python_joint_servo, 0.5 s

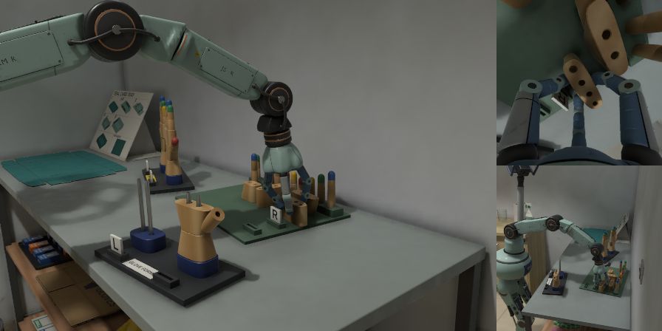R joints 12 62 52 1 51 60, 696 -153 49, 17 -4 -98, 30 -95 9, 35, tips 0 -24 146, 25 15 146, -21 11 146. Torso joints 313. Base. Camera 24 -882 372, 59 78 -22, 79 -61 -3
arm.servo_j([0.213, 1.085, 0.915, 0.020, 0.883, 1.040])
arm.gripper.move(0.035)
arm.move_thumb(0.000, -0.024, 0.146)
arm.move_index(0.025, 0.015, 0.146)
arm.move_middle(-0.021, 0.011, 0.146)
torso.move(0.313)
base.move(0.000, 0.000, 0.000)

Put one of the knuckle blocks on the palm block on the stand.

arm.servo_j([0.251, 0.857, 1.172, 0.043, 0.862, 0.943])
arm.gripper.move(0.021)
arm.move_thumb(0.000, -0.018, 0.144)
arm.move_index(0.016, 0.009, 0.143)
arm.move_middle(-0.016, 0.010, 0.144)
